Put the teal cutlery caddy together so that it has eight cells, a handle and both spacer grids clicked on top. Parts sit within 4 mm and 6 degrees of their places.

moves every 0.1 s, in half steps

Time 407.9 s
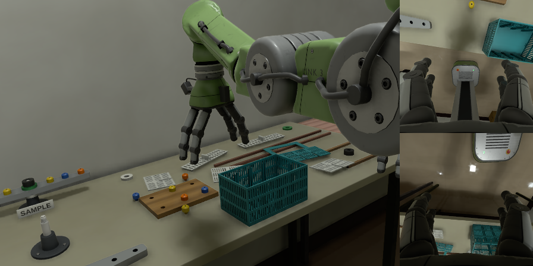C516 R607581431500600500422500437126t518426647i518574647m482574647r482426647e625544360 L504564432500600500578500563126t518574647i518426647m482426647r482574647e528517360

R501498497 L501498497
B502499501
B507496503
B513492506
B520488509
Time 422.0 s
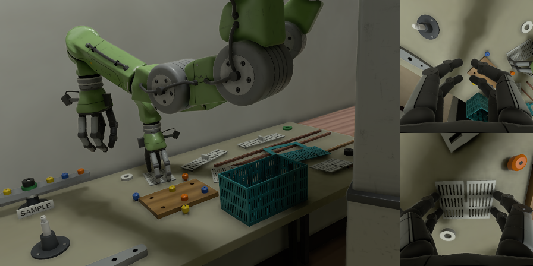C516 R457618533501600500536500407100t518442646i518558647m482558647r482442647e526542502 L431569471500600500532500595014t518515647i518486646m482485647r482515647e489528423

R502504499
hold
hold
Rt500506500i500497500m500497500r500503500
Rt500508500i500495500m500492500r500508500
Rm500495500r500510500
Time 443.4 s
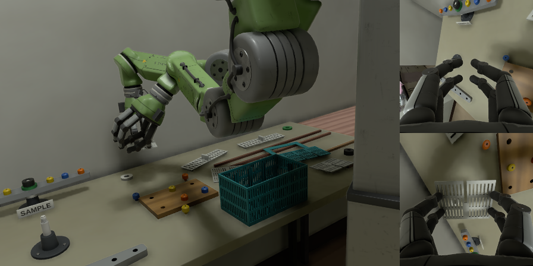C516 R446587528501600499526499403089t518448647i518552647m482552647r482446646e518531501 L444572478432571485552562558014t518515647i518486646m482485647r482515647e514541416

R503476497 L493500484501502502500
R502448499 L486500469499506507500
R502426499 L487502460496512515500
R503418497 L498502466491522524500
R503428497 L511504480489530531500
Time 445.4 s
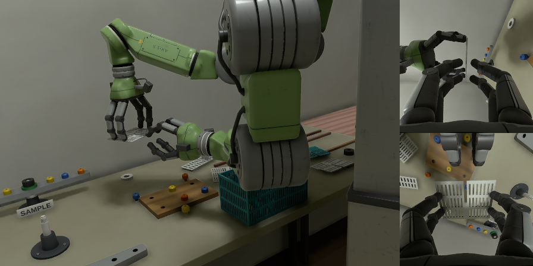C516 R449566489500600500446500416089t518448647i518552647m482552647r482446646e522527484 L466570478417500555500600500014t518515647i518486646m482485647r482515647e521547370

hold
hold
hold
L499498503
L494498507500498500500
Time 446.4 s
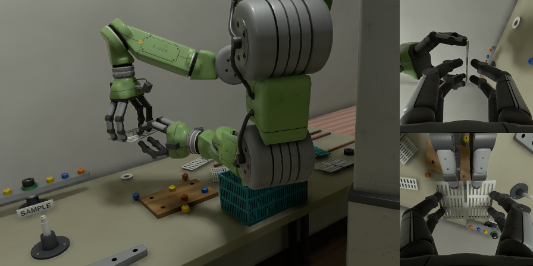C516 R449566489500600499446500416089t518448647i518552647m482552647r482446646e522527484 L458570483416500555500600500013t518515647i518486646m482486647r482514647e524549376

L490500507t500495500
Lt500495500i500505500m500505500r500495500
L500498500t500495500i500505500m500505500r500495500
L503498501t500495500i500505500m500505500r500495500
Lt500499499i500501499m500501499r500499499
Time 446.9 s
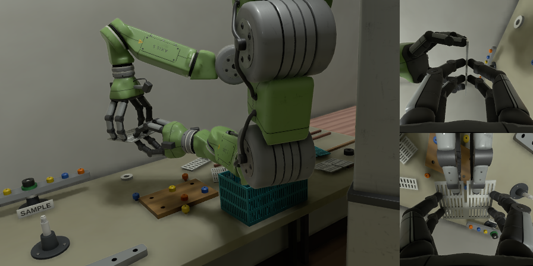C516 R449566489500600499446500416089t518448647i518552647m482552647r482446646e522527484 L456570484416500555500600500000t518508647i518492647m482492647r482508647e525550377

Lt500494496i500509495m500510495r500491495
Lt500488493i500517490m500518490r500482490
Lt500484492i500522488m500522488r500477488
B495496502
Li500520490 B487490505
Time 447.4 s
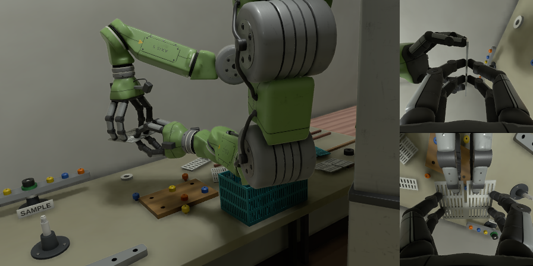C516 R449567489501600499446500416089t518448647i518552647m482552647r482446646e523527484 L457570484416500554500600500000t518507646i518493645m482493646r482507646e526550377

L508496499500500500500r500479489 B477483510
B468476513
R515494500501502502500 B460470516
B454466519
B450462521
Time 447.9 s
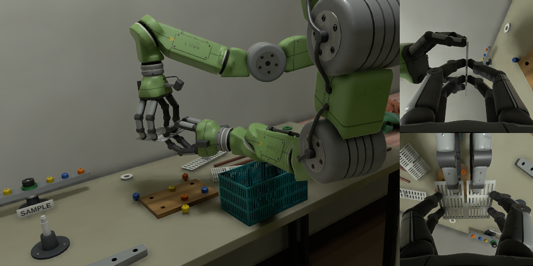C516 R472566484500600500450500413089t518447647i518552647m482552647r482446646e543527483 L480570479413500550500600500000t518507646i518493646m482493646r482507646e550549376

L501500502 B448460522
B447459523
R499500503 B448460523
B450461521
B453464519
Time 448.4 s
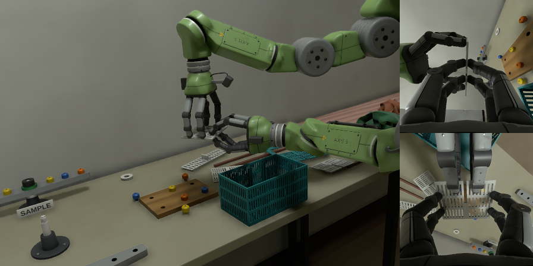C516 R502566479500600500457500410089t518447647i518552647m482552647r482445646e572527484 L510570476409500542500600500000t518507646i518493646m482493646r482507646e589550379

B459469517
B467475514
B475481511
B484488507
hold
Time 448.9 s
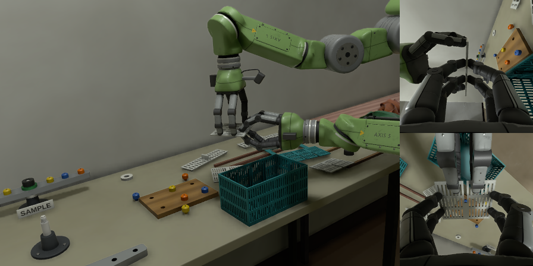C516 R518566478500600500461500408089t518447647i518552647m482552647r482445646e590527486 L526570475408500539500600500000t518507646i518493646m482493646r482507646e612550382

hold
hold
hold
hold
hold
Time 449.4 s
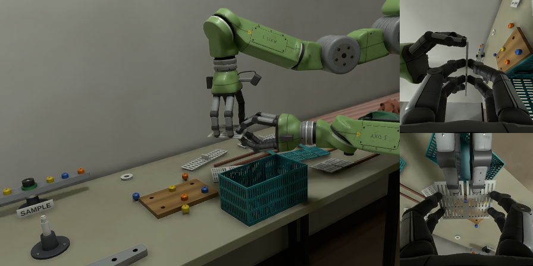C516 R516567478501600500461500408089t518447647i518552647m482552647r482445646e590527486 L524570474408500539501600500000t518507646i518493646m482493646r482507646e612550382

hold
hold
hold
hold
R500500500500500500500t500506500i500487500m500487500r500517500
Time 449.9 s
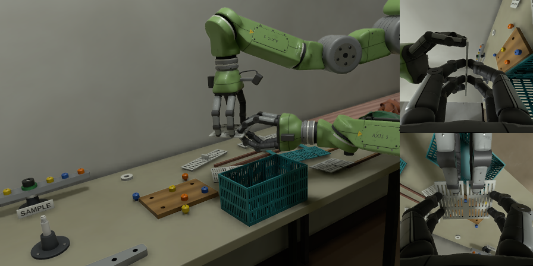C516 R517566478501600500461500408089t518447647i518552647m482552647r482445646e590527486 L525570475408500539500600500000t518507646i518493646m482493646r482507646e612550382

R504498500t500501500i500496501m500496501r500508501
R504496500t500494499i500505500m500505500r500498500
Rt500492499i500508500m500508500r500494500 L504498500
Rt500492499i500510499m500509499r500493500
Rt500496500i500506500
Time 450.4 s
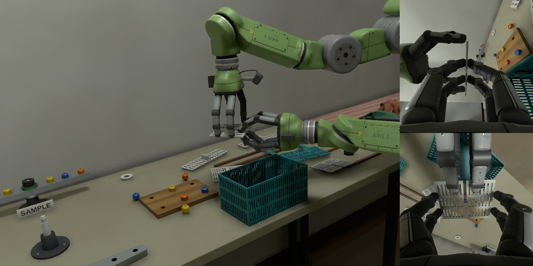C516 R517566478501600500461500408102t518440646i518558647m482558647r482441647e590527486 L525570475408500539500600500000t518507646i518493646m482493646r482507646e612550382

Ri500502500m500502500r500498500
hold
hold
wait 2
Re503492501 Le500502500
R503498501
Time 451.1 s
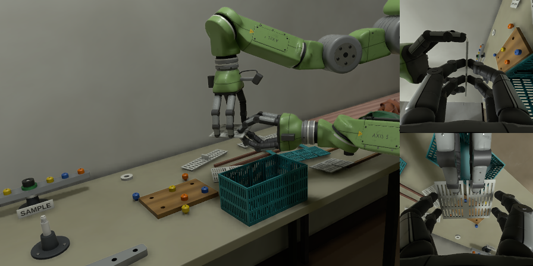C516 R517566478501600500461500408106t518439647i518561647m482560647r482439647e590526486 L525570475408500538500600500000t518507646i518493646m482493646r482507646e612550382

R503494501
R503484501
R502468499e500470500 Le500502500
R502462504500504500500
R504468514500510500500
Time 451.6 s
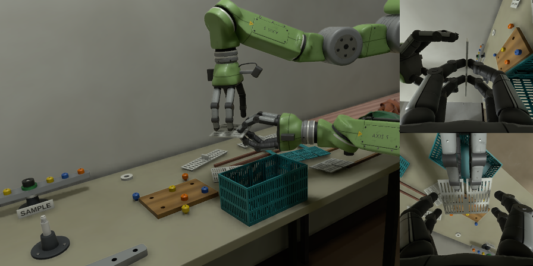C516 R517561478500600500460500408106t518439647i518561647m482560647r482439647e590521486 L525570475408500538500600500000t518507646i518493646m482493646r482507646e612550382

R503486531503524501500t500503500i500499500m500499500r500501500 L502500499500498496500
R499508553505540502500t500507501i500493501m500493501r500507501 L500500500502492490500
R497524569507552501500t500503500i500499500m500498500r500502500e501510523 L497500499505484481500e494500507
R498532580507558501500t500502500i500497500m500497500r500503500 L493500499508476468500
R498534581506560504500t500504501i500493501m500493501r500507501 L490498498508470457500
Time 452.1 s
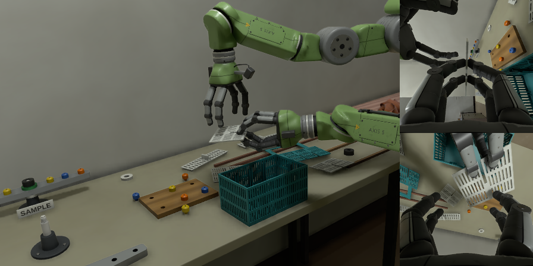C516 R516563490500600503433503425098t518444647i518558647m482557647r482443647e590522491 L524571474405509531511599503000t518507646i518493646m482493646r482507646e610550384

R500536581507560506500t500499500i500499500m500499500r500501500 L492498497506468454500
R500550581507560506500i500502499m500502499r500498499 L493496494505468452500
R499572579507560506500i500504499 L495492493506470449500
R499592572507556506500 L495490493506472449500
R498606564507550506500 L497488493508474448500
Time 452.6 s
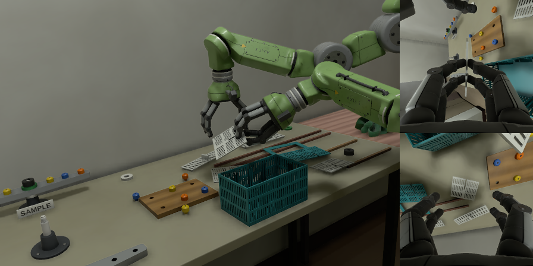C516 R516577512500600509404503472099t518443647i518557647m482557646r482443646e591533498 L522571472413548507549586517000t518507646i518493646m482493646r482507646e605546398

R499608548505536507500m500501500 L498486490507476447500
R502604525502520505500 L499484487509478446500
R501592508502508504500 L500484485511480445500
R502580499 L500486480512482447500
R503560497 L501490478512482447500
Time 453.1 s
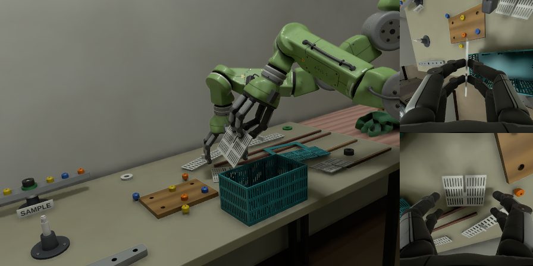C516 R515604521500599512400501495099t518443647i518558647m482558646r482442646e591540501 L522569469445584498578552536000t518507646i518493646m482493646r482507646e597538410

R502536495 L502500475514482446500
R501514497 L503508472514484446500
R502504499 L505516472511486451500
L506516478508490464500
L506512484506494478500
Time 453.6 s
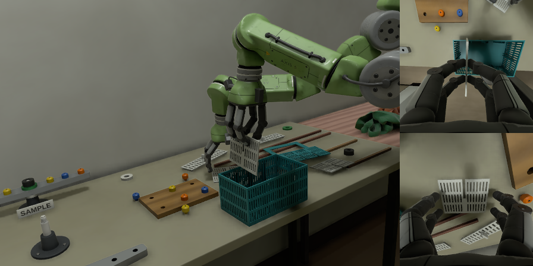C516 R515611521499599512400500495099t518443647i518558647m482558646r482442646e592541500 L524571462491600504586505551000t518507646i518493646m482493646r482507646e588532414

L505506491502498490500
hold
L503500501500500500500
hold
L502498499
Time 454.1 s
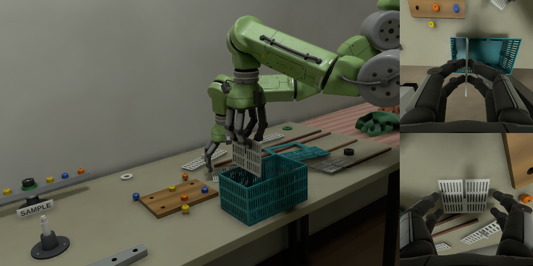C516 R515611521499599512400500495099t518443647i518558647m482558646r482442646e592541500 L524572461496600506585501552000t518507646i518493646m482493646r482507646e587532414

L504500498
L506504499
L508508503502500499500
L506508504
L504508500
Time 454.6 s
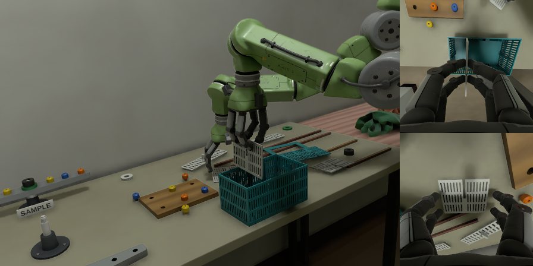C516 R515611521499599512400500495099t518443647i518558647m482558646r482442646e592541500 L525574462496600506585500552000t518507646i518493646m482493646r482507646e587533413

L504510498
L504510498
L504510498
L503510497
L504510498
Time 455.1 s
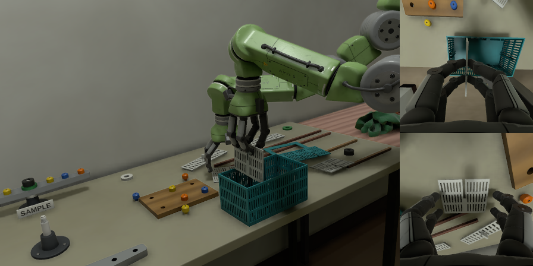C516 R515611521499599512400500495099t518443647i518558647m482558646r482442646e592541500 L525577461496600506585500552000t518507646i518493646m482493646r482507646e588534413

L502510499497500499500
L501510502497500497500
L500510504497500497500
L500510504495500498500
L499508503495500498500
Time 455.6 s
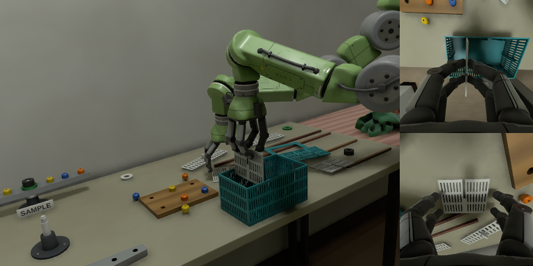C516 R515611521499599512400500495099t518443647i518558647m482558646r482442646e592541500 L525580462498600503585500552000t518507646i518493646m482493646r482507646e586534414

L499508503497500497500
L501510502497500499500
L503510501497500499500
L502508499
L502502499
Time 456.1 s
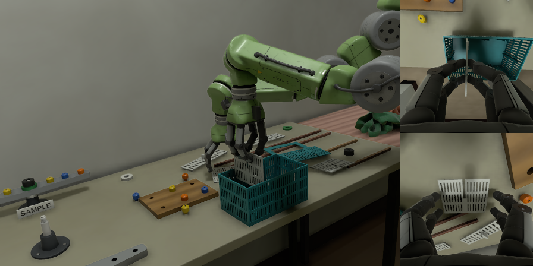C516 R515611521499599512400500495099t518443647i518558647m482558646r482442646e592541500 L525583463500600500585500552000t518507646i518493646m482493646r482507646e585534416

hold
hold
R504504500 L502502499
R506512504500502500500 L502508499t500487494i500518491m500518491r500481490
R507522506 L502520499t500489494i500516492m500516492r500483491
R505526507e497502503 L502530499t500490495i500515493m500515493r500484492e503496497
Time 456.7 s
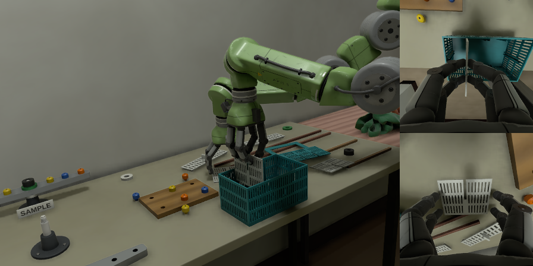C516 R516614521500599512400500496099t518443647i518558647m482558646r482442646e592542501 L525585463500600500585500552000t518507646i518493646m482493646r482507646e585536416

R506524504 L502540499i500514494m500514494r500485493
R503514501t500503500i500498500m500496500r500504500 L502544499t500491496i500513494m500513494r500486493
R502504499t500505500i500495500m500494500r500506500 L504546498
Rr500506500 L504546498i500512494m500513494r500487494
Ri500495500m500494501r500506501 L502540499m500512494
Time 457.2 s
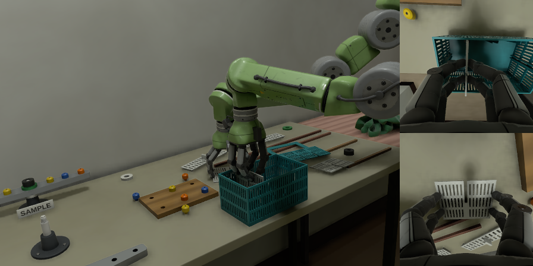C516 R516617522499599512400500496093t518446647i518555647m482554646r482446646e592542501 L525597462500600500585500552000t518507646i518493646m482493646r482507646e586538415

Rt500502500i500495500m500494501r500501501 L500530500t500493497i500509496m500509496r500490496
Rt500502500i500495500m500499500 L502518499t500498499i500503499m500503499r500497499
Rt500503500i500495500 Lt500501500i500499500m500499500r500501500
Rt500499500i500497500m500498500r500503500 Lt500501500i500499500m500499500
Rt500504500i500491500m500492500r500508500 L502500499t500502500i500498500m500498500r500502500
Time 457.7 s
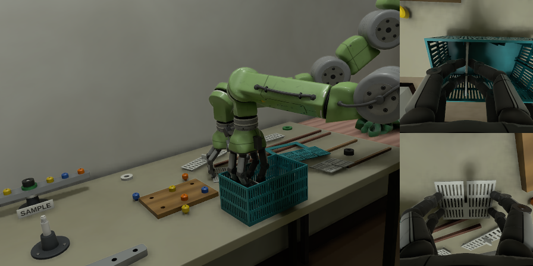C516 R516617522499599512400500496089t518447647i518552646m482552646r482446647e592542501 L525601462500600500585500552002t518509646i518491646m482491646r482509646e586540415

Rt500508500i500486500m500486500r500514500 Lt500502500i500498500m500498500r500502500
Rt500510500i500484500m500484500r500517500 L502496499t500506500i500494500m500494500r500506500
L502484499
L503468501
L502446499
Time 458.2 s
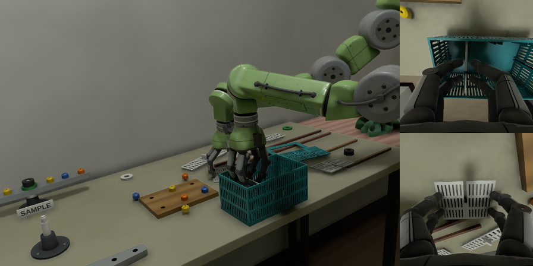C516 R516617522499599512400500496089t518447647i518552646m482552646r482445646e592542501 L525598463500600501585500552013t518515646i518486646m482486646r482514646e586539415

L502426499r500501500
L500422500r500501500
L502430499
L502452499
L502474499
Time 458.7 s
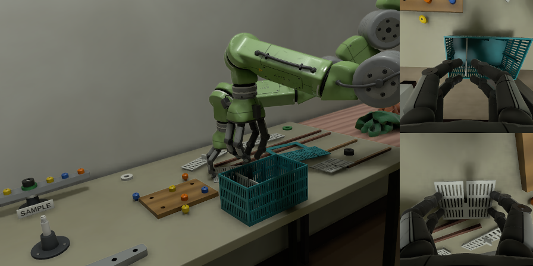C516 R516617522499599512400500496089t518447647i518552646m482552646r482445646e592542501 L525581462499600501585500552014t518515646i518485646m482485647r482515646e585532415

hold
hold
hold
hold
hold
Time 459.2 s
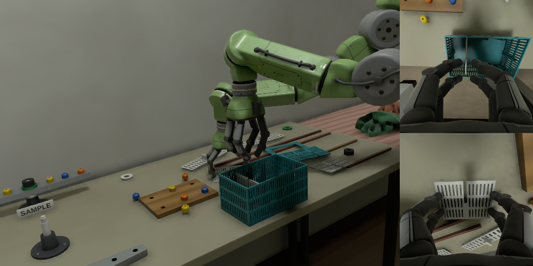C516 R516617522499599512400500496089t518447647i518552646m482552646r482445646e592542501 L525580462500600501585500552014t518515646i518485646m482485647r482515646e585531416

L501498502500500504500
R502498499 L502498505498502510500
R504496498 L504498509494508522500
R502492499 L506498515491512534500
R502476499 L508498518491514543500
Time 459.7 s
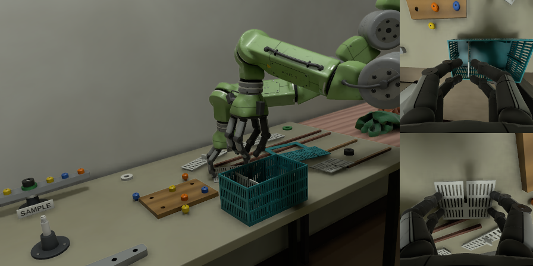C516 R516617522500599512400500495089t518447647i518552646m482552646r482445646e592542501 L525580464485599497587515548014t518515646i518485646m482485647r482515646e590534414

R502456499 L512498519491516550500
R502430499 L514498516489518550500
R504408498 L514498511491520550500
R502396495500498500500 L513500510491520550500
R501392488499492498500 L516500506494522551500
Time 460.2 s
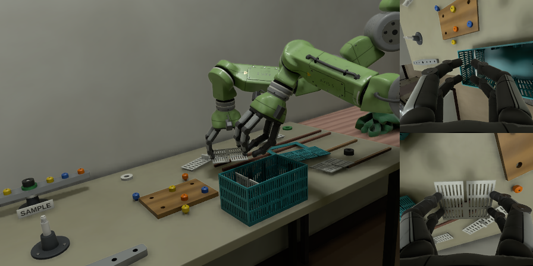C516 R516598522499599512400499495089t518447647i518552646m482552646r482445646e593541501 L526579468443582495577556531014t518515646i518485646m482485647r482516646e601540406

R501390467498476496500 L516496506496522550500
R502390445498460495500 L515494504496522550500
R503396427498448495500 L514490503496524550500
R503410418497442493500 L515488500495526548500
R504436413495438493500 L517488499497526547500
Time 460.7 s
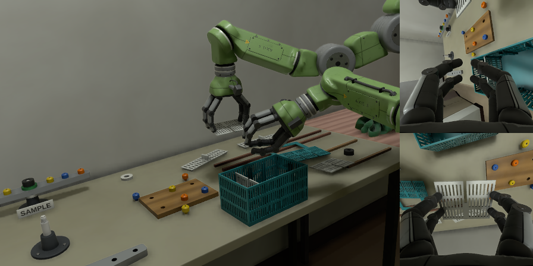C516 R517571507498600509409502459089t518447647i518552646m482552646r482445646e591532496 L529576470413548508549586514014t518515646i518485646m482485647r482516646e607545391

R504464413495436493500 L517488499497526547500
R504486413493436494500 L517484499497528547500
R503494416493438494500 L519484498496530545500
R503498422492442497500 L523486497494528542500
R503500431492450497500 L522490495494524537500
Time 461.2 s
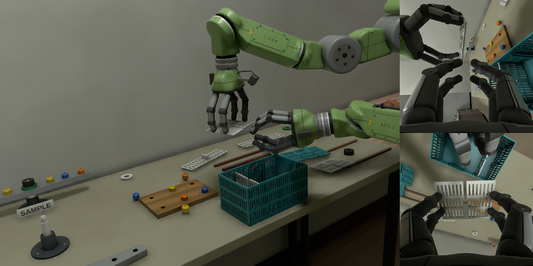C516 R517566485499600503445502416089t518447647i518552646m482552646r482445646e591527488 L533571470406511531513599503014t518515646i518485646m482485647r482516646e609546378

R503500453495466498500 L515494495496516526500
R502498475497482499500 L510496498497510514500r500499500
R503498492498492501500
hold
hold
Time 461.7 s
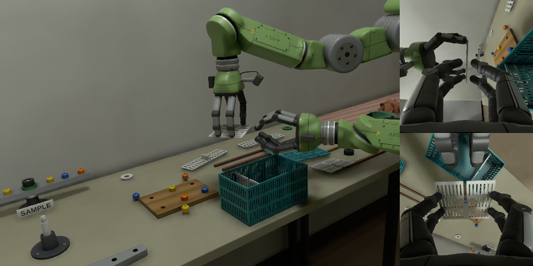C516 R517567478499600501461500408089t518447647i518552646m482552646r482445646e591526486 L536570470408500539500600500014t518515646i518485646m482485647r482515646e610546374

R503498501
hold
L498500501
L493500503501500502500
L480500509
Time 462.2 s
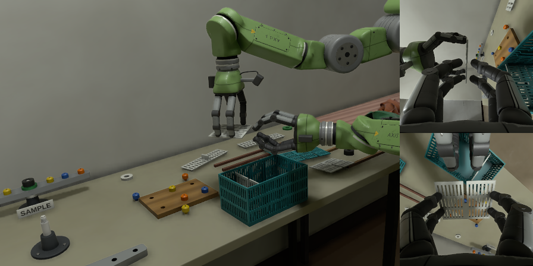C516 R517567478499600500461500408089t518447647i518552646m482552646r482445646e591526486 L534570470408500539500600500014t518515646i518485646m482485647r482515646e610547375

L469500514
L464498518
L466498517t500498500i500502500m500503500r500498500
L475498513t500496500i500504500m500505500r500495500
L487498506t500496500i500504500
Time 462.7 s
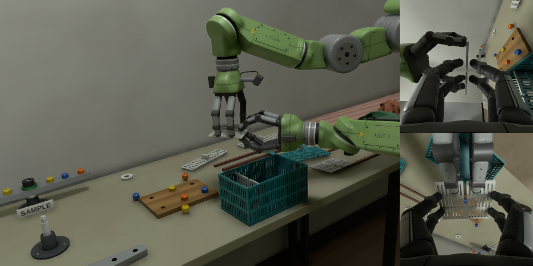C516 R517567478499600500461500408089t518447647i518552646m482552646r482445646e591526486 L525570474408499539500600501010t518513646i518487646m482488647r482512647e612549381

Lt500496500i500504500m500505500r500495500
L503500501t500496500i500504500m500505500r500495500
Lt500496500i500504500m500505500r500495500
Lt500496500i500505500m500505500r500495500
Lt500501500i500505500m500500499r500500499
Lt500495498i500508497m500509496r500491496
